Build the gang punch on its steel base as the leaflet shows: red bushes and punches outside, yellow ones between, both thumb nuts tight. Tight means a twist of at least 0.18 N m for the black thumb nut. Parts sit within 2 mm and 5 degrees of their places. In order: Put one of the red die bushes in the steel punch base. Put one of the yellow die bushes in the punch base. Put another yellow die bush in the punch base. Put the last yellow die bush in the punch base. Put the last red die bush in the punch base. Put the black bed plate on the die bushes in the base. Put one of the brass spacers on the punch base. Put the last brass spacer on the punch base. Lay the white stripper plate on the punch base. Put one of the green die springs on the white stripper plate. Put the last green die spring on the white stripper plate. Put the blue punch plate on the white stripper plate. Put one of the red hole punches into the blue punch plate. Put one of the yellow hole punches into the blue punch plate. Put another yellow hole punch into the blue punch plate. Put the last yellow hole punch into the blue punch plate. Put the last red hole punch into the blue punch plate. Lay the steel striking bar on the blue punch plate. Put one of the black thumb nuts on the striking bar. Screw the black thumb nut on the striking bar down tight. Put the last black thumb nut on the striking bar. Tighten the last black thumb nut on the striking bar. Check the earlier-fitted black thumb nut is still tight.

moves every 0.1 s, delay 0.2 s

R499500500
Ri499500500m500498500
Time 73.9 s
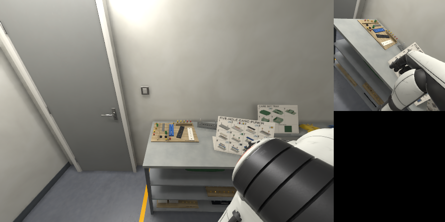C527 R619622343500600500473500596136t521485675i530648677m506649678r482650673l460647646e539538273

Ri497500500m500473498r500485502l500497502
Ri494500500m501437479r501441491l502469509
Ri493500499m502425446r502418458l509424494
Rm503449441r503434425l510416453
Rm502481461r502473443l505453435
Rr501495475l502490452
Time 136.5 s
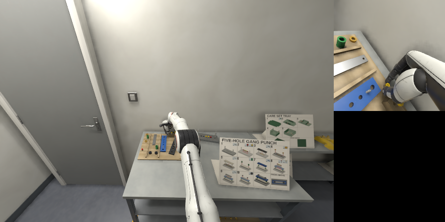C528 R501680477507600503462500593000t521552676i524583678m508562594r486558584l470558576e522587347

R500473499
R500461499
R506455499500501500500
R516457497500503500500t499505499
R529469495500505500500
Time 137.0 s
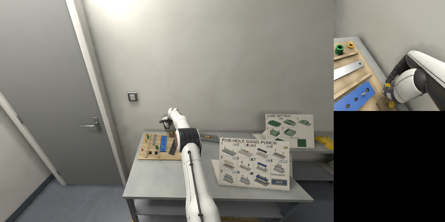C528 R501668477507600503462500593000t520552676i523583677m509563592r486560582l469559574e522583345

R542481494500508500500
R550492494500510500500
R552496494500510500500
R550497493500510500500
R551497493500510500500
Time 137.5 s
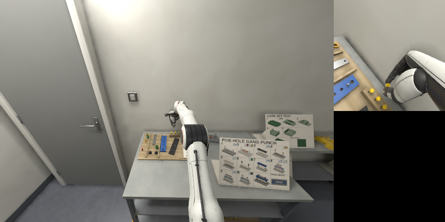C528 R519654475507600503474499596000t519552676i523583677m509563592r486560582l469559574e529574340

R550497494500510499500
R550499493500510499500
R551499493500510499500
R551499494500510499500
R551500494501510499500
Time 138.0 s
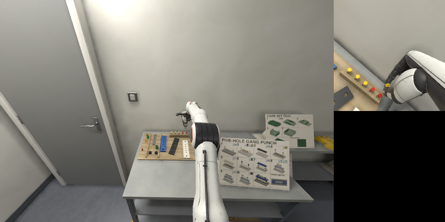C528 R547653471507600502493499600000t519552676i523583677m509563592r486560582l469559574e537571336

R551501493501510499500
R551501493500510499500
R550504493500510500500
R544511494501509499500
R536521495501508499500
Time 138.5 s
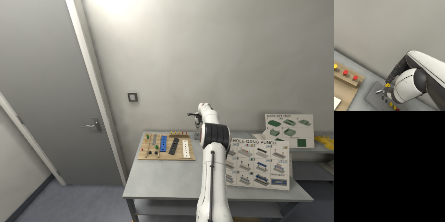C528 R575654468507600501512498599000t519552676i523583677m509563592r486560582l469559574e546571335

R523532497500505499500
R510538498
R501535499
R498526499
R498514499
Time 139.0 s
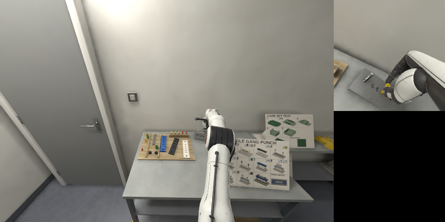C528 R592668466507600500524498597000t519552676i523583677m509563592r486560582l469559574e552577338

R498505499
hold
hold
hold
hold
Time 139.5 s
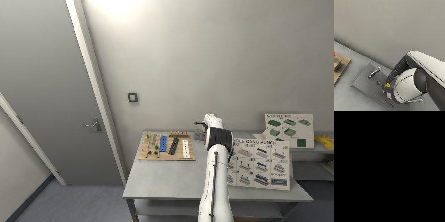C528 R592676467508600501523497597000t519552676i523583677m509563592r486560582l469559574e553580339

hold
R499498499
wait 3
R498500499
R496501499
R497502499500500501500
R499502499
hold
R500500499
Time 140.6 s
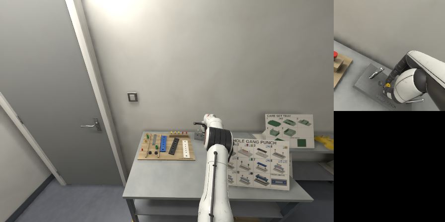C528 R590677467507600501523498597000t519552676i523583677m509563592r486560582l469559574e552580339

hold
hold
R499499498
hold
hold
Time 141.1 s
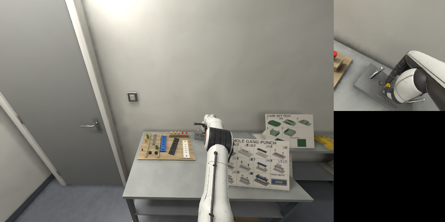C528 R591677467507600501523498597000t519552676i523583677m509563592r486560582l469559574e553580340

Rt500504499i500496499
Rt500501500i500499500
Rt500499500i500501500
Rt500499500i500501500
Rt500498500i500502500
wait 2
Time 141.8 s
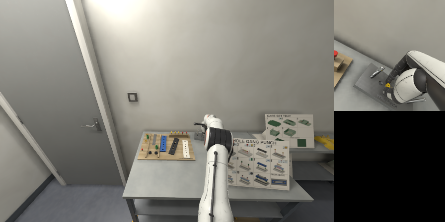C528 R590678467507600501523498597001t518551676i523584678m509563592r486560582l469559574e552580339

hold
Ri500499500
hold
hold
R500493499t501494500i499503500m500500502r500500501l500499501
R500485499t502488500i499510500m500499507r501498506l499499502
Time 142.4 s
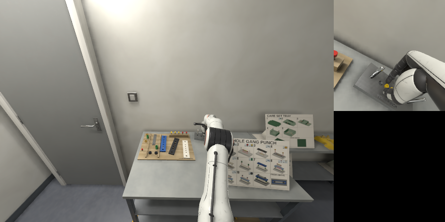C528 R591678467507600501523498597003t518549676i523584678m509563592r486560582l469559574e552580339

R499473499t502485500i499514500m500500506r501499506l501496505
R497465498i499511500m500501506r500499504l501497505
R490459496t501495500m500500503r499500503l501500503
R481461493m500500503r499500503l501500502
R466472489m500500503r500500503l501500502
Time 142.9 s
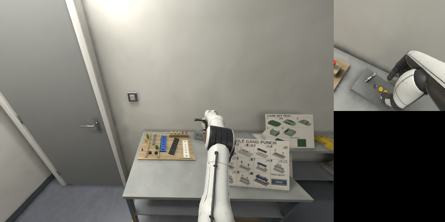C528 R590665467507600501523497597026t521534676i522599678m509563600r486558588l469555580e552576337

R454486486499501501500m500500503r500500503l500500502
R448494484m500500503r500500503l500500503
R448496484
R448497484r500499501
R448498484499500501500r500499501
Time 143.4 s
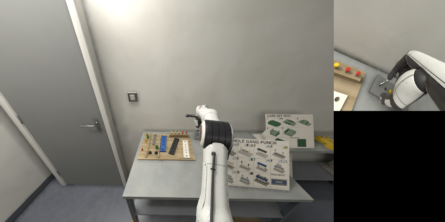C528 R568655460506600501524497597027t521533676i521600678m509562604r486558593l469555584e542564329

R448498484
R449498484499500501500
R450498485
R449499484499501502500
R449500484
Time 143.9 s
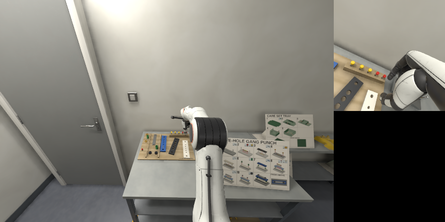C528 R540654452506600501525497597027t521533676i521600678m509562605r486557594l470555584e532556321

R449500484
R448499485
R450499485499500501500
R450500484
R450500484499500501500
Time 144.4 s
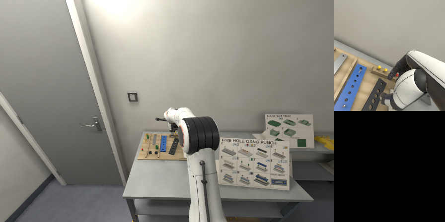C528 R512654444504600501526498597027t521533676i521600678m509562605r486557594l470555584e522552315

R449500485
R451500485500500502500
R450501484
R450501484499500501500
R450502485499500501500
